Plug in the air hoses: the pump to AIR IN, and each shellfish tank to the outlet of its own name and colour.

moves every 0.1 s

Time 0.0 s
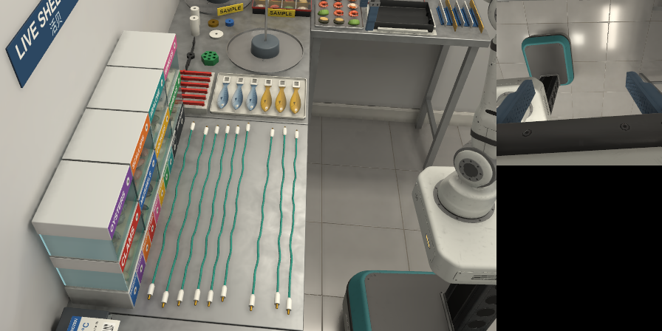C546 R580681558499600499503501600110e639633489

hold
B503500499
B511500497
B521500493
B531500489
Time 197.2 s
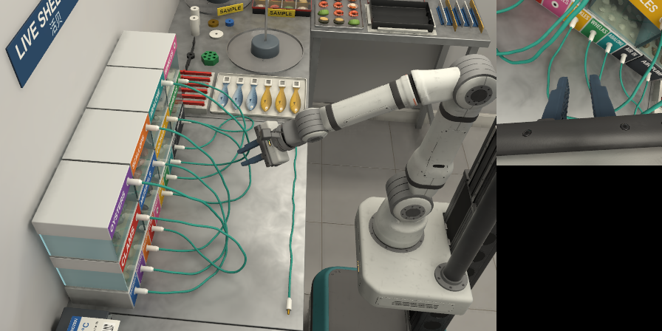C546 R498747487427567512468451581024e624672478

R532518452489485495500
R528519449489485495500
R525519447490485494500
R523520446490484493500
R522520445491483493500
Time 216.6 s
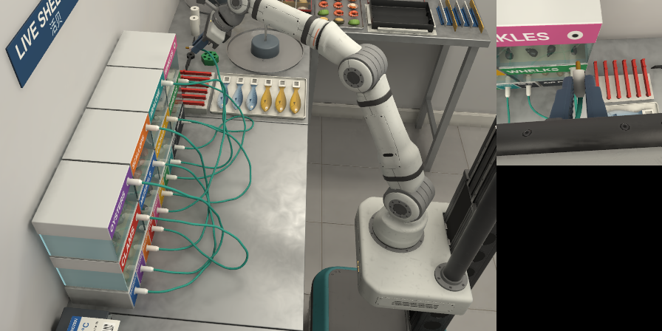C546 R460715572437576515510489599013e571686509

R491497501499500498500
R485496501499501497500
R483497501500501497500
R486498501
R488498501
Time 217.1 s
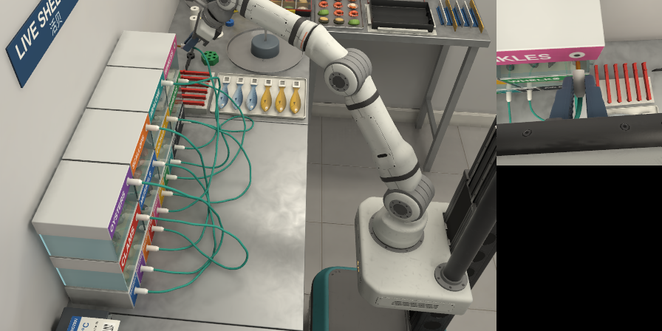C546 R454714572440579514510490599013e562693513

R489499501
R489500501500500501500
R486501502500500502500
R483501502501499503500
R480502502501499504500
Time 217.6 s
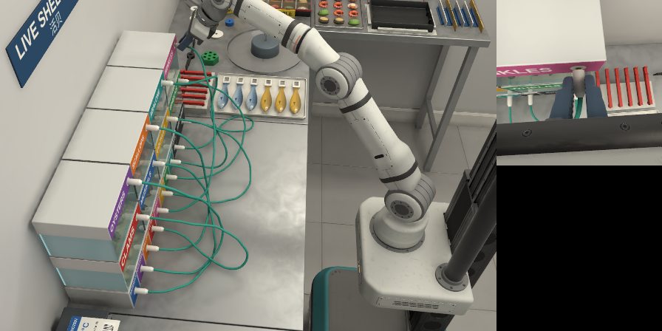C546 R450713573440579514510490599013e557698516

R481501502
R481502502501500505500
R481502502
R483502502
R492502501500500502500
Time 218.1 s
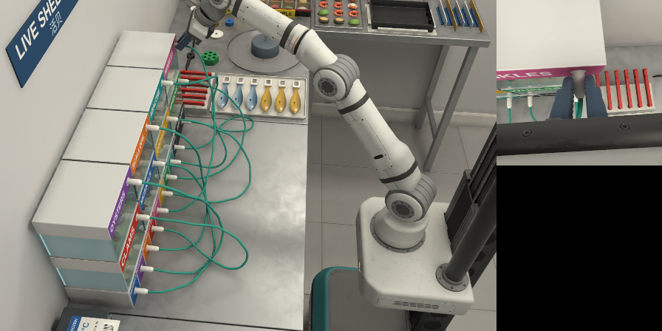C546 R449713573440579514510490599013e555699516

R499502500500500501500
R501502500500500500500
hold
hold
R499501500
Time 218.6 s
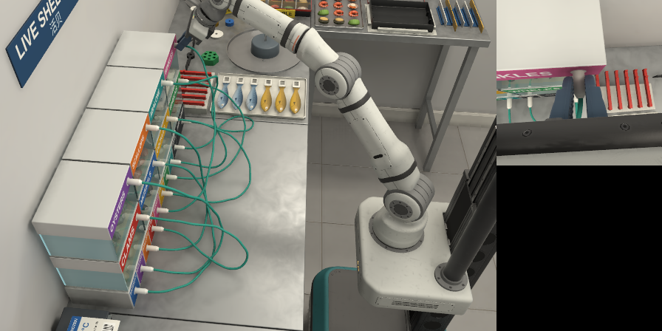C546 R449713573439578514510490599013e557697515

R498501500500500500511
hold
R499500500
hold
hold
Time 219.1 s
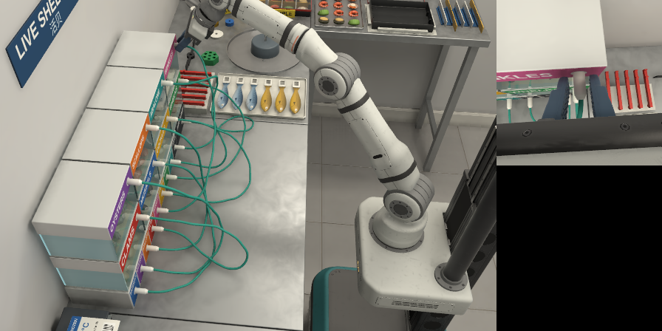C546 R449713573439578514510490599024e557697516

hold
hold
R504491499
R509481497
R520476495
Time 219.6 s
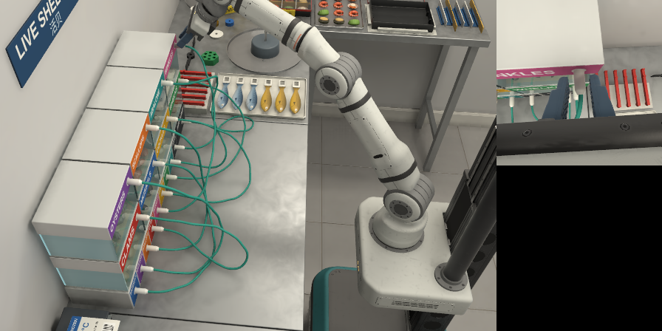C546 R451708572439578514510490599024e558697515

R531478492499500501521
R542482490498500502500
R550488490497500502540
R553499493496500502535
R553509495495500501500
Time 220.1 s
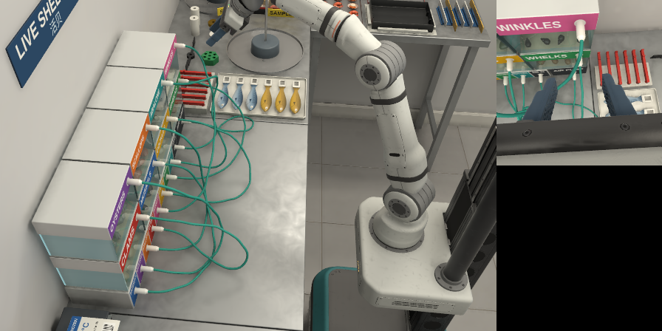C546 R476703568436576510510495599058e580681505

R551516496495500500500
R549519495496500500500
R542514495
R532507496499499499500
R516503498
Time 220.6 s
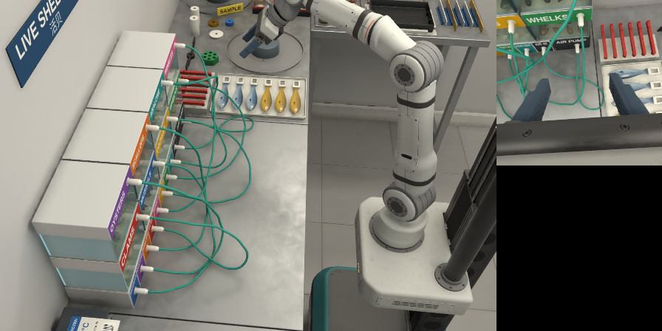C546 R498710565436576506510500600070e597674495

hold
hold
hold
hold
hold
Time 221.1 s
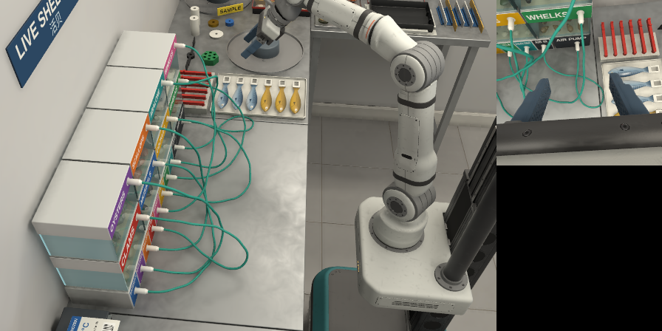C546 R498710565436577506510500600070e598674494

hold
hold
hold
hold
hold
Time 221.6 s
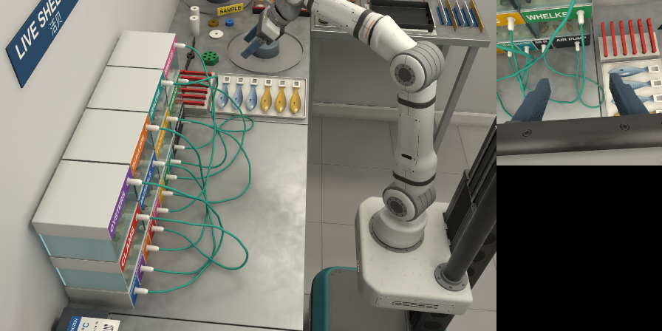C546 R498710565436577506510500600070e598674494

done
